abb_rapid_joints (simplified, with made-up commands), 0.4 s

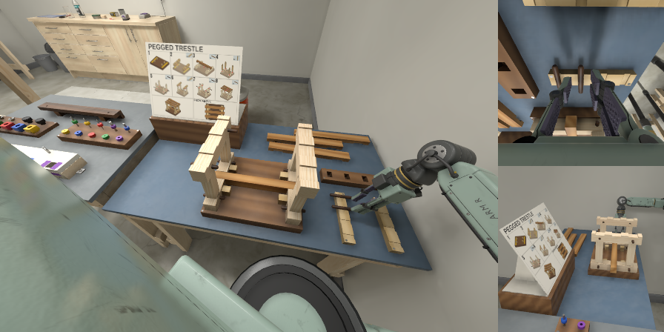R joints 76 94 -88 104 -68 90 97, 653 -134 69, -11 28 -95, -93 -36 0, 32. Torso joints 608. Base. Head 31 49. Camera 222 41 575, 56 34 -75, 52 -85 0
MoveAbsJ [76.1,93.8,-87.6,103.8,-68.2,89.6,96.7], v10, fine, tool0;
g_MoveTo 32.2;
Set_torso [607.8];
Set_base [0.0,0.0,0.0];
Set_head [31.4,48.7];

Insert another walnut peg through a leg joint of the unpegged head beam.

MoveAbsJ [76.3,91.0,-90.2,104.2,-71.3,87.3,96.0], v100, fine, tool0;
g_MoveTo 0.4;
Set_torso [606.9];
Set_base [0.0,0.1,0.0];
